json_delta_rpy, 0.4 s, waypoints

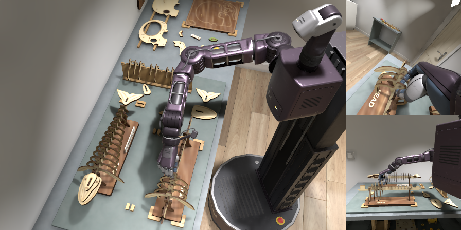R 520 131 169, -10 20 -97, 53 84 12, 5, tips 13 26 104, 13 52 105, 6 36 61, -8 34 55, -18 33 50. Base. Camera 637 659 1289, -12 -57 -81, -98 21 0

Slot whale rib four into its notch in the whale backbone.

{"arm": {"position": {"x": -0.1, "y": -1.4, "z": 14.3}, "grip": 0.05, "thumb": {"thumb_x": 0.0, "thumb_y": 0.2, "thumb_z": 0.0}, "index": {"index_x": -0.2, "index_y": -0.3, "index_z": -0.1}, "middle": {"middle_x": 0.0, "middle_y": 0.6, "middle_z": 0.5}, "ring": {"ring_x": 0.0, "ring_y": 0.0, "ring_z": 0.3}, "little": {"little_x": 0.2, "little_y": -0.1, "little_z": 0.3}}, "base": {"forward": 0.0, "left": 0.2, "turn_left": 0.0}}
